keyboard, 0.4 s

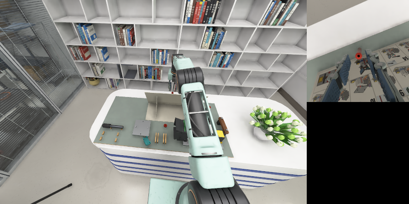R 163 610 749, 5 98 17, 98 -1 -22, 39. Base. Camera 787, 0 72 70, 100 0 0

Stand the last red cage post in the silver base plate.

> d1 f15 s1 j1
